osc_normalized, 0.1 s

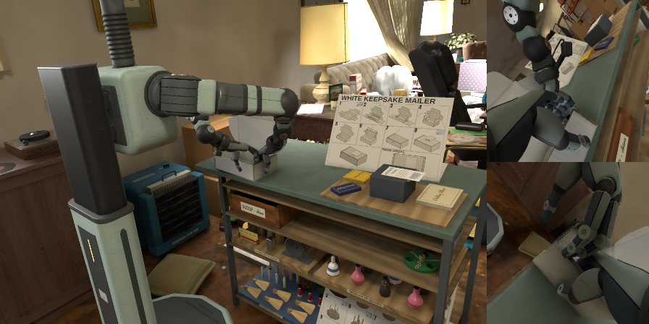R 515 -84 744, 1 0 -100, 2 100 0, 6, tips 12 29 104, 18 48 105, 4 48 104, -11 49 101. L 443 -71 792, 24 -14 -96, -82 49 -28, 58, tips 13 -4 105, 18 -74 105, 4 -75 104, -10 -75 102. Base. Camera -503 -949 1283, 68 65 -35, 66 -74 -9

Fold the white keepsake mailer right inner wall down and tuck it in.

[0.000, 0.000, 0.000, 0.000, 0.000, 0.000, 0.80, 0.000, -0.014, 0.000, 0.000, 0.000, 0.000, 0.000, 0.000, 0.000, 0.000, 0.007, 0.000, -0.003, 0.002, 0.001, 0.004, 0.001, -0.007, -0.42, 0.000, 0.000, 0.000, 0.000, 0.000, 0.000, 0.000, 0.000, 0.000, 0.000, 0.000, 0.000, 0.000, 0.000, 0.000]
